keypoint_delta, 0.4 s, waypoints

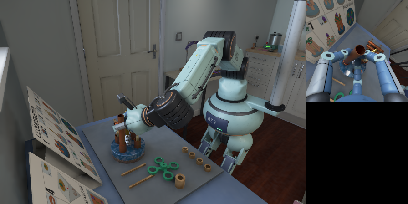R -98 347 552, -60 54 58, 71 4 70, 11, tips 0 -23 146, 8 5 143, -6 6 143. Base. Camera 509, 1 43 90, 100 -1 0

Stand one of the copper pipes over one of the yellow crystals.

R500503500503501503496500497t501531481i496483492m501481494
